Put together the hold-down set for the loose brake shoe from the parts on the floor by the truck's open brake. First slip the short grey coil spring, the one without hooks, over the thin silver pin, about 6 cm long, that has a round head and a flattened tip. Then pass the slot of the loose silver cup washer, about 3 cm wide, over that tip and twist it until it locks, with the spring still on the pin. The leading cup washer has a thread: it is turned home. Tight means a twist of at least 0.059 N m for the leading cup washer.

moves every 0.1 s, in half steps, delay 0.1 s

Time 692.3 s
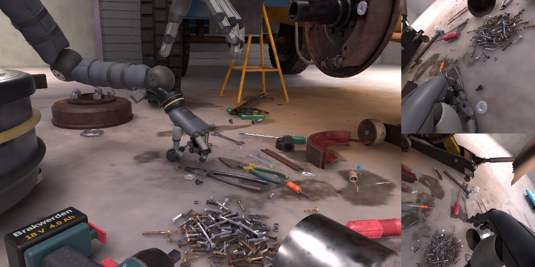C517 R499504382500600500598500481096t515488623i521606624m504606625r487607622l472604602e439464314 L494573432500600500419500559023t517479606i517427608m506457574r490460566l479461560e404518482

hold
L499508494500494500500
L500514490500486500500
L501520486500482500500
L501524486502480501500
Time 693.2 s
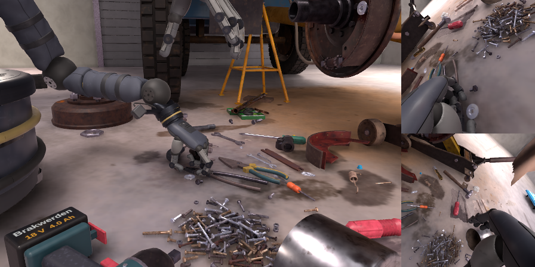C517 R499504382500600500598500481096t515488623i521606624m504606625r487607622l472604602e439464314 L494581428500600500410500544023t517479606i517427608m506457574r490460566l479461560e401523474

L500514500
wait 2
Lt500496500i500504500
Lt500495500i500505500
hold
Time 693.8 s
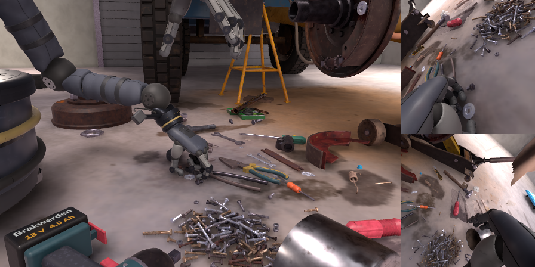C517 R499504382500600500598500481096t515488623i521606624m504606625r487607622l472604602e439464314 L494583428500600500410500543022t517479606i517427607m506457574r490460566l479461560e401524472

Lt500497500i500504501
Li500504501
Lt500498500i500504501
Lt501498500i501504500
Lt501497500
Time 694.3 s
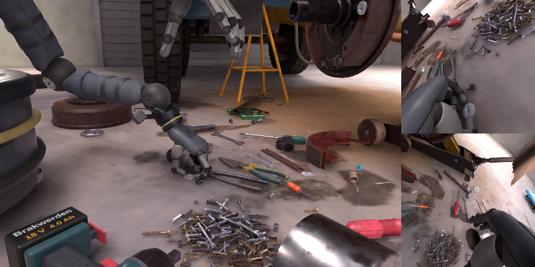C517 R499504382500600500598500481096t515488623i521606624m504606625r487607622l472604602e439464314 L494583428500600500410500543013t517473606i517434608m506457574r490460566l479461560e401523472

Lt500501500i500501500
Lt500493497i501508497m500500498r500500499l500500498
Lt501485493i502516492m500500497r500500497
Li503515492m500500497l501500497
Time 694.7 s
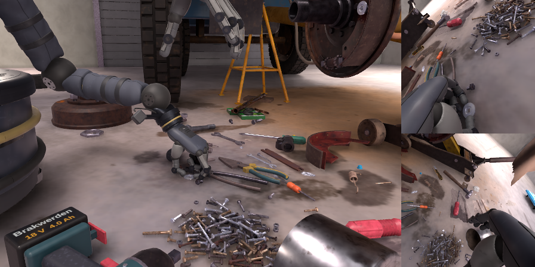C517 R499504382500600500598500481096t515488623i521606624m504606625r487607622l472604602e439464314 L494583428500600500410500543011t517472607i518436607m506457573r490460565l479461559e401523472

Lt502483493i503516492m500500497r500500497
Lt502483492i503517492m500500497r500500497l501499497
Li503516492m500500497
Lt502485493i503515493m500500497r500500497l500500498
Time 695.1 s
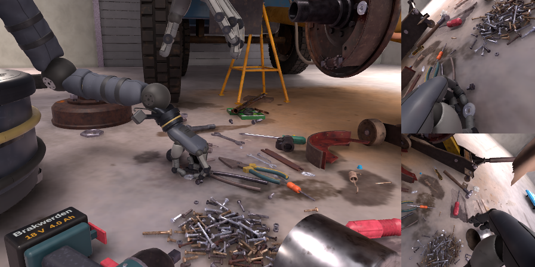C517 R499504382500600500598500481096t515488623i521606624m504606625r487607622l472604602e439464314 L494583428500600500410499543011t517472607i517436608m506457569r490460562l479461556e401523472

Lt501486494i503514494m500500497r500500497l500500498
Lt501488494i502513494m500500497l500500498
Lt501489495i502512495m500500497r500499497l500499498
Li501510495l500499498
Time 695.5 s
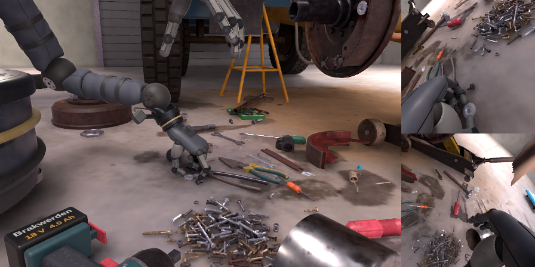C517 R499504382500600500598500481096t515488623i521606624m504606625r487607622l472604602e439464314 L494583428500600500410499543011t518472607i518436608m506457566r491460559l479460553e401523472

Lt501490495m500499498
Lt500491496i501509496r499499499l500499499
hold
Lm500499499r499499499l500499499
Lt500492496r500498499
hold
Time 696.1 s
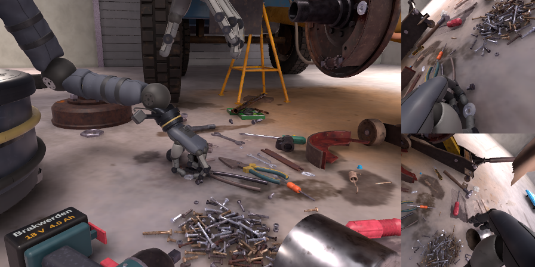C517 R499504382500600500598500481096t515488623i521606624m504606625r487607622l472604602e439464314 L494583428500600500410499543012t518472607i518436608m506455563r490457556l478458551e401523472

Lr500499500
L500500500i502508496
L498482499
L495464496
L473464483498496499500
L446478468498492499500
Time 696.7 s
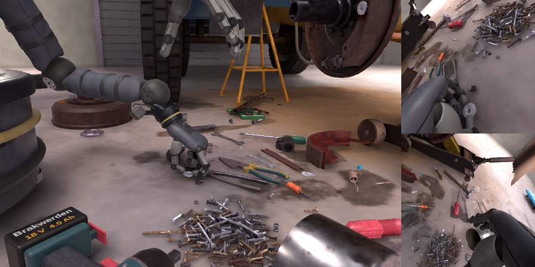C517 R499504382500600500598500481096t515488623i521606624m504606625r487607622l472604602e439464314 L493580428499600500410499543012t518472607i518436608m506455563r490457556l478458551e401523473

L435494460500490500500
L438504462500490500500
L453516469500492500500
L468526479
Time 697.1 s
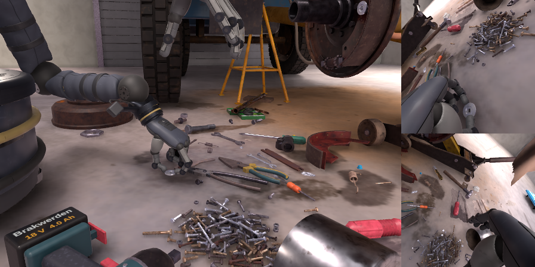C517 R499504382500600500598500481096t515488623i521606624m504606625r487607622l472604602e439464314 L481577421500600500407500537012t517472607i518436608m506455563r490457556l478458551e390527471

L483528489500498500500
L493526496
hold
L500504500
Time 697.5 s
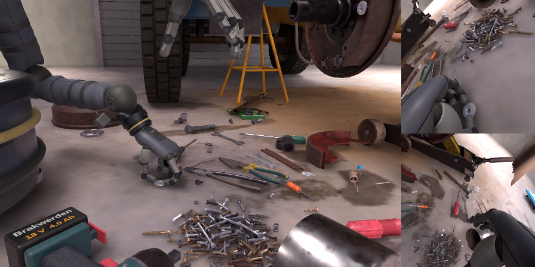C517 R499504382500600500598500481096t515488623i521606624m504606625r487607622l472604602e439464314 L477583418500600500406500535012t517472607i518436608m506455563r490457556l478458551e385528468

L500502500i501509496
Lt501492496
Lt501491496
Ri499500500m500493500r500499500
Ri497500500m500467494r500480501l501492504
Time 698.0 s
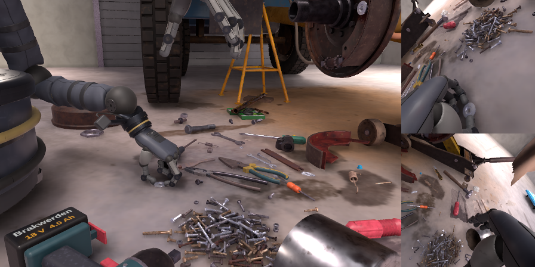C517 R499504382500600500598500481096t515488623i521606624m504606625r487607622l472604602e439464314 L477583418500600500406500535012t518472607i518436608m506455563r490457556l478458551e385528468

Ri495500500m501444473r501448487l503463506
Ri495500500m502448456r502437457l507439486
Rm501471460r502457447l507445457
Rr502485460l504472453
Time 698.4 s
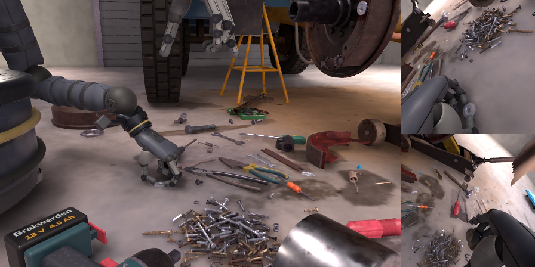C517 R499504382500600500598500481076t515488623i517605624m505552601r488555608l474567608e439464314 L477583418500600500406500535012t518472607i518436608m506455563r490457556l478458551e386528468

Rm501498493r501498486l501496471
Rm501499494r500500498l500501493
Rt500501500i500498501r500500497l500501497 Lt500492497
Rt500509502i500485502l500500498 Lt500496498i500505498
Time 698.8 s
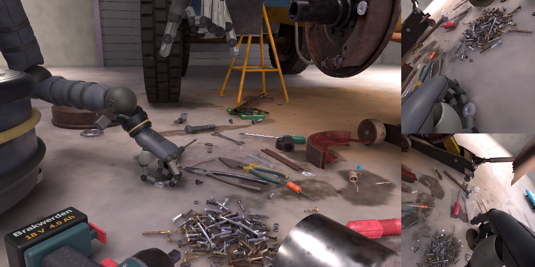C517 R499504382500600500598500481072t515488623i515605624m506543578r490540570l479539562e439464314 L477583418500600500406500535012t518472607i518436608m506455563r490457556l478458551e386528468

Rt500512501i500483499 Lt500501500i500499500
Rt500514500i500487497 Lt500502500i500498500
Rt500512495i500490487 Lt500504500i500497500
Rt500511489i501489484 Lt500505500i500495500
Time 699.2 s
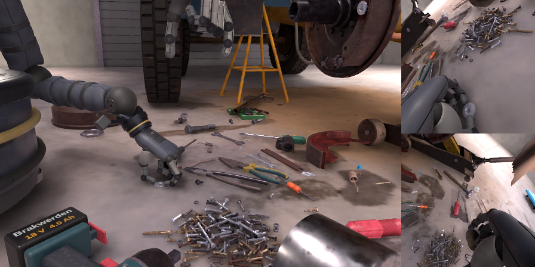C517 R499504382500600500598500481051t515500624i515588624m507543574r490540567l479539560e439464314 L477583418500600500406500535013t517473607i518435608m506455563r490457556l478458551e386528468

Rt500512484i501489487
Rt501510486i501495493 Lt499503500i499496500
Rt500509492i500497499 Li499497501
Rt500503497i500497500
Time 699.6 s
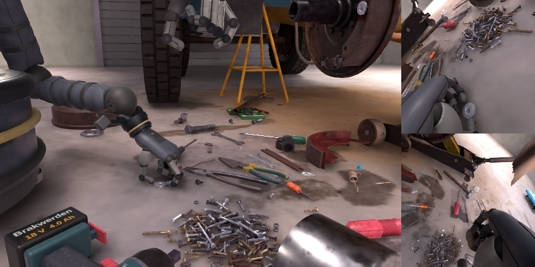C517 R499504382500600500598500481030t516515609i516576608m507543574r490540567l479539560e439464314 L477583418500600500406500535019t517477606i518431607m506455563r490457556l478458551e385528468

Rt500502499i500499500 Li500498501
Rt501506499i501495498m500500499r500500498l500500499
Rt500502500i500499500m499500500r500500499l501500500 Li500498501
Rt500504499i501494498m500500499r500500499l500500499
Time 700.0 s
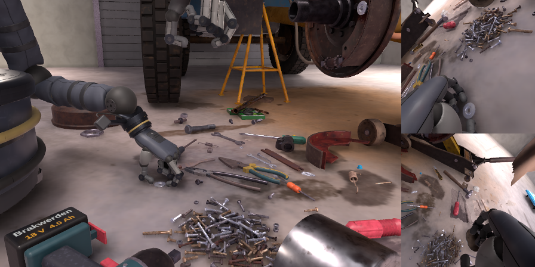C517 R499504382500600500598500481021t516521606i517572607m507543574r490540566l479539559e439464314 L477583418500600500406500535021t517478606i518430607m506455563r490457556l478458551e385528468

Rt500498500i500501501m500500501r500500501l500500501 Lt500499500
L500486500
L500466500
L514446509501496498500m500501503r500502502l500501502
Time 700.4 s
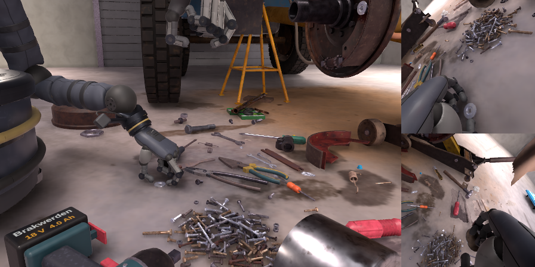C517 R499504382500600500598500481022t516521606i517572608m506543574r490540566l478539560e439464314 L477581418500600500406500535021t517477607i517429608m506455563r490457556l478458551e385528468

Ri500501500 L531438523500490497500i499501500m500502507r500503504l500501503
R496510505500496500500 L552450540499482494500t500499500m500502507r500502507l501502506
R490528512500490500500l500500499 L569474554501474493500m500501507l500500504
R484552523500480500500 L581490562501470493500i500501499m500500505r500500503l500500502
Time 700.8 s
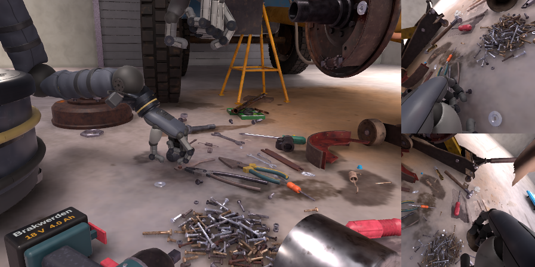C517 R499505383500600500599500483023t517520606i517573608m506543574r490540566l478539560e439464314 L485570424503600500404503526019t517477606i517429608m506457569r490460561l478460555e389527469

R477570531500474500500 L585494564501470493500r500500502l500500502
R474582535500470500500 L583494566501470493500m500499502r500500502
R471586538500466500500 L582494564502470491500r500500502
R471588538500466500500e486550504 L583494563502470491500r500500502l500500502
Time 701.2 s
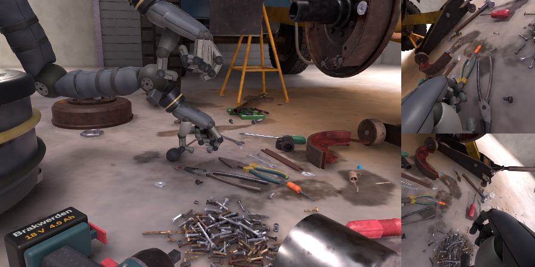C517 R494521389500600499600500503023t517520606i517573608m506543574r490540566l478539559e438471314 L503569438508600501400508504018t517476606i517430607m506457574r490459564l478460558e398527466

R471590538501466498500 L583494563500470490500
R470590540503466500500 L583494563500470490500l501500501
R471588538502466501500 L583496563502470491500l501501501
R471588538500466500500 L580494560501472493500
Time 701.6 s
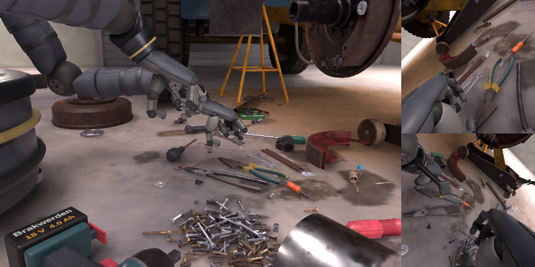C517 R487540398500600500596500528023t517520606i517573608m506543574r490540566l478539559e435481315 L521568452513599504403514482018t517476606i517430607m506456574r490459566l478460559e410525461

R471590538500466500500 L577494558501472493500
R471584538501468498500 L568500550502476491500
R475578534501472498500e480542525 L554510542502480494500
R477570531500474500500e473552527 L534520528501488496500
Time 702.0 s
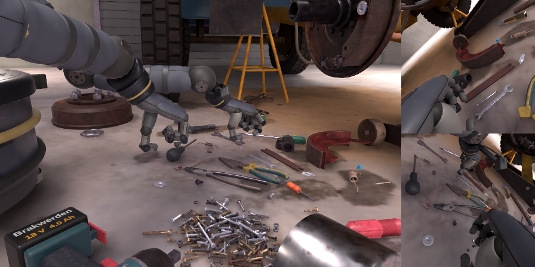C517 R481558406500600500586500550023t517520606i517573608m506543574r490540566l478539559e432488320 L536568463517598507408519464018t517476606i517430607m506456574r490460566l479461560e424519456

R481560526500478500500e467556525 L517530511
R484550523501480498500e472544521 L503528503501498498500
R486540517501484498500e483524517 L500512500
R491524511500490500500e494510511 L500502500
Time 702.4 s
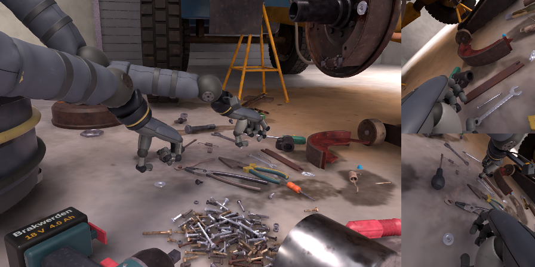C517 R477571411500600500577500564023t517520606i517573608m506543574r490540566l478539559e426499325 L540573466518598508410520461018t517476606i517430607m506456574r490460566l479461560e430515453

R496510505
L498500499
hold
Lt500499500
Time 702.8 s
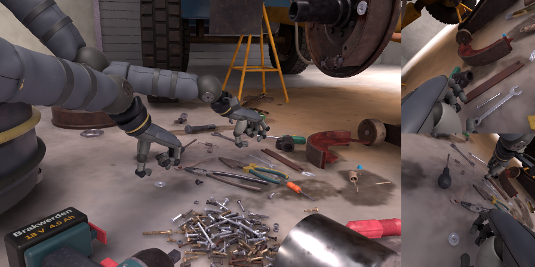C517 R477573412500600500575500566023t517520606i517573608m506543574r490540566l478539559e426500327 L540573466518598508410520461018t517476606i517430607m506456574r490460566l479461560e430516453

R501508506 L511506499t501495500i501505500
R500522518 L525516497
R499534523502502501500 L531524497
R499538520 L527530496i500505501
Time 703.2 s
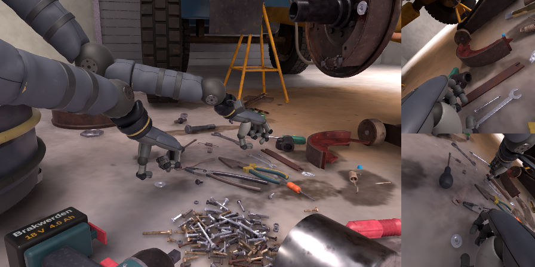C517 R477576415500600500575500566023t517520606i517573608m506543574r490540566l478539559e425501329 L543576466518598508410520461012t517472607i518434607m506456574r490460566l479461560e433513452

R500534513 L518530497500502500500t500499500
R501526506 L507526498t500498500i500503500
R500518500 L500516500t500497500
Lt500499499i501503498
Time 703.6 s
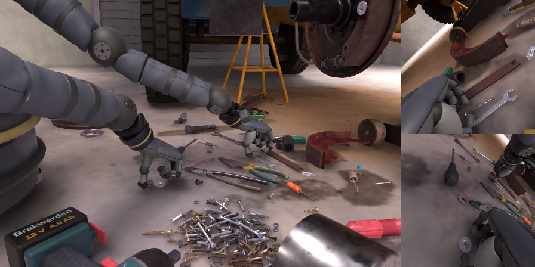C517 R477583417500600500576500565023t517520606i517573608m506543574r490540566l478539559e423503336 L546582465518598508410520461008t517470607i518438608m506456574r490460566l479461560e443504449

L499502502t500495497i501508496m500500498r500500498l500500498
Lt501490495i502511494m500500497r500500497l501500497
Lt500502501i500499501m500501500r500501500l500500499
R500500500 L500500500t500499503i500501504m500500502r500500502l500500501
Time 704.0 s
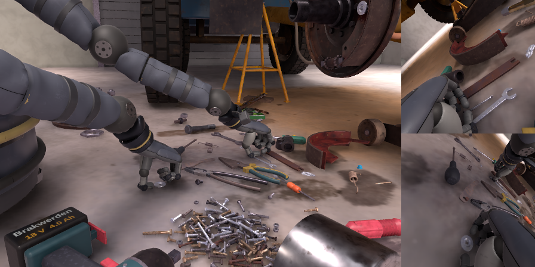C517 R477583417500600500576500565023t517520606i517573608m506543574r490540566l478539559e423503336 L546582465518598508410520461000t518463603i520446603m506456572r490460564l479461558e444503448

R502502501 Ll500500502
Lt500498501i500503501
L500502500t500497500i500505500
Lt500496500
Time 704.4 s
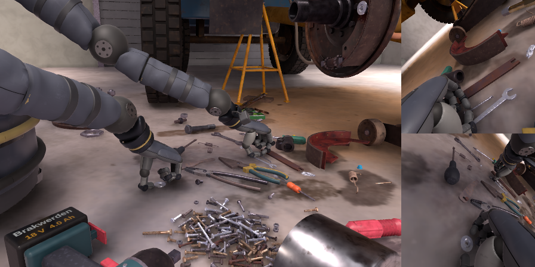C517 R477583417500600500576500565022t517520606i517572607m506543574r490540566l478539559e423503336 L546582465518598508410520461000t518464606i519446608m506456574r490460566l479461559e444503448

Ri499501501 Lt500496500
Rt500501500i499500501 Lt500500499i501502498
Rt501509500i500496500 Lt501491494i502511492m500500498r500500498l500500499
Rt501510500i501495500 Lt502482487i504518485m500500497r500500497l501500497
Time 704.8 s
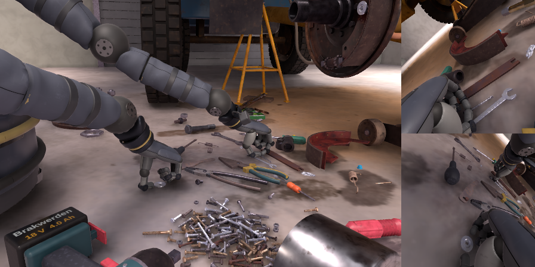C517 R477583417500600500576500565022t517521606i517572607m506543574r490540566l478539559e423503336 L546582465518598508410520461000t518462607i519448608m506456574r490460566l479461560e444502448

R498502499t500504500 Lt503477483i505521482m500500497
Ri500496500 Lm500500497r500500497
Rt500499500i500496500 Li505522482m500500497r500500497l501500497
Lm500500497
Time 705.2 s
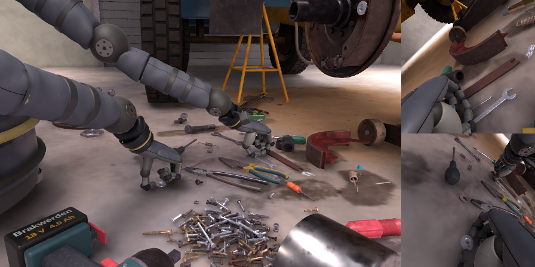C517 R477584417500600500576500565013t517527606i517567607m506543574r490540566l478539559e422503336 L546582465518598508410520461000t518462606i519448608m506456570r490460563l479461557e444502448

Rt500503500 Lm500500497r500500497
Rt500503499i500497499m500500499r500500499 Lm500500497r500500497l500500498
Rm500500498r500500498l501500499
Rt501504499i501496499 Lt504477482m500500497r500499497l500499498
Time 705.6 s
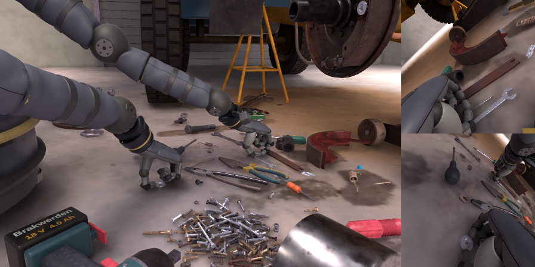C517 R477583417500600500576500565012t517528606i517565607m506543574r490540566l478539559e423503336 L546582465518598508410520461000t518462607i519448609m507456566r490460559l479461554e444502448

Rm500500498r500501498l501501498
Rt501505498i501495498m500500498r500501498
Ri501494498m500500498r500501498l500501498 Lm500499498r499499499l500499499
Rt501506498i501493498m500500498r500500498
Rt501507497i501493497
Ri501492497m500501498r500500498l500500499 Lr500499499l500499499
Rt501508497l500500499
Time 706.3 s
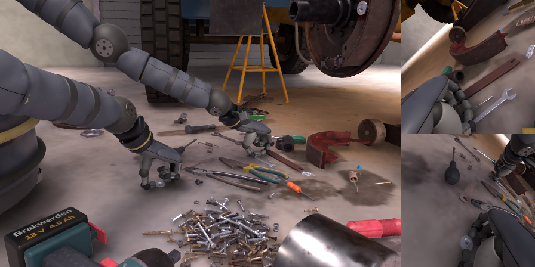C517 R477583417500600500576500565011t517528607i518565608m506543570r490541562l479540556e423503336 L546582465518598508410520461000t518462607i519448609m507455562r490459557l479459551e444502448

Rt501509496i502491496m500500498r500501498l500500499
R500502500i502490496m500500498l500500499
Rt501510496r500501498l500500499
Ri501489495l500500498
Rt501511495m500500499
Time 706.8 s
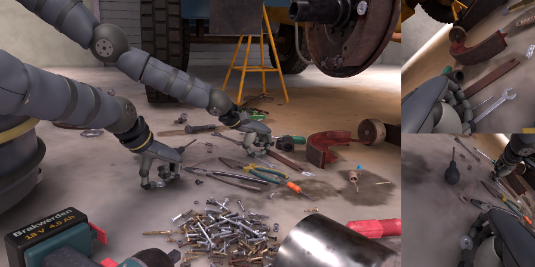C517 R477583417500600500576500565012t517528607i518565608m506544567r490542560l478540554e423503336 L546582465518598508410520461000t518462607i519448609m507455562r490458556l478458551e444502448

Rt502512495i502488495m500500498r499500499l500501499
R500490500 L502488501
R500470500t502513494i503487494r500501498l500501499 L502468501
R503442500502500501500 L487450503499494502500
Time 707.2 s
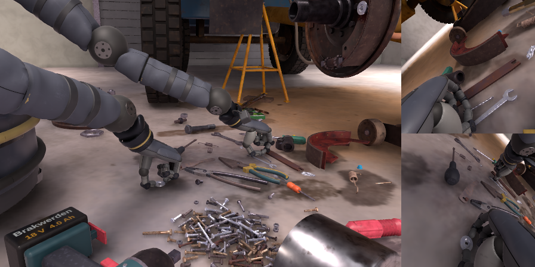C517 R477582417500600500576500565012t517528607i517565608m506544565r490542558l478541553e423503336 L546580465518598508410520461000t518461606i519449609m507455562r490458556l478458551e443503448

R503422497503504503500t502510496i502490495m500501498r500501498l501500498 L467444509501486506500
R507408495511510506500t502509496 L443458516501478508500
R509402492517516511500t502510496e514478455 L428476521501472511500
R510402488520520514500i501489495m500500499l500501500 L419494524501468514500
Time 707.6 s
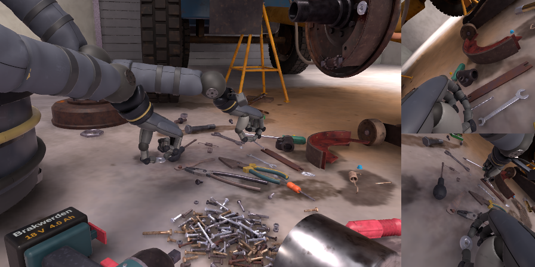C517 R478565416497600506579499561012t517528607i518565608m506545563r490543556l479541551e427498328 L537571468513599510414516451000t518461606i519449609m507455562r490458556l478458551e432515451

R510402488521522515500t502512495i501488494 L419496524501466514500
R513402487523522513500 L417498522501466514500
R513402487523522513500 L419498524501466514500
R511402486523522516500r500500499 L417498525500466516500
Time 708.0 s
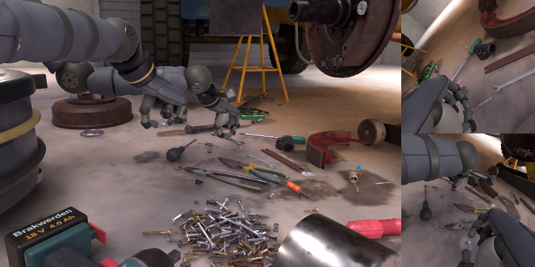C517 R480544414490597523588498547012t517528607i517565608m507545563r490543556l478542551e429494319 L519570473500599512427508432000t518461606i519449609m507455562r490458556l478458551e421522451

R510402488523520516500e504484473 L419498524500466516500e468514507
R512408489521520515500e502488478 L421498523501468514500e469512519
R510416490518520512500 L427498523503470513500e473510514
R509424489517518511500 L437504521503474513500
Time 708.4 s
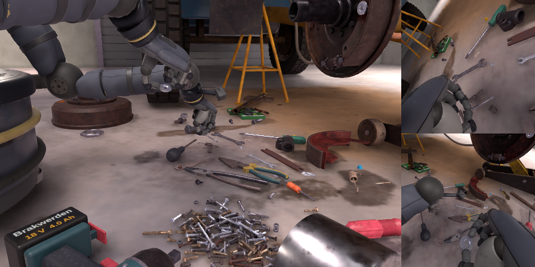C517 R482523412484590540594502533012t517528607i517565608m507545563r490543556l478542551e430490313 L501570478488599511445502417000t518461606i519449609m507455562r490458556l478458551e413526452

R508434491515514510500t502511495i502489495 L450512516501478511500
R505448494514510509500 L470524509501484511500
R504458495511510506500 L492530501504494508500
R503472497 L504526498503498505500
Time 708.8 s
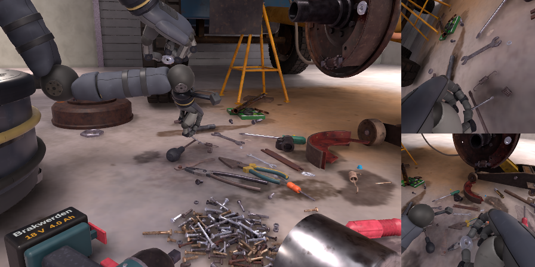C517 R483510411483584551597505524012t517528607i517565608m507545563r490543556l478542551e431487310 L492573481478597510457499410000t518461606i519449609m507455562r490458556l478458551e410527452

R501488498502502501500
hold
hold
L505504494498496499500
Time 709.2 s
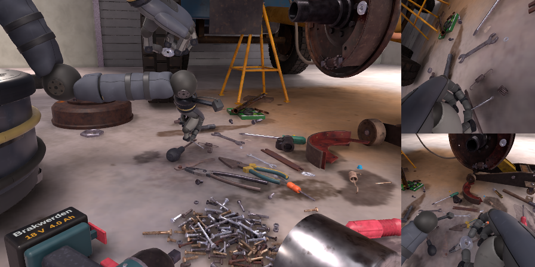C517 R483507411483583553597506522012t517528607i517565608m507545563r490543556l478542551e431486310 L492575481477597511457500410000t518461606i519449609m507455562r490458556l478458551e412526451

L510508490500494497500
L516508490498494496500
L516508493496498492500e508496506
L516506493496500489500e501498514
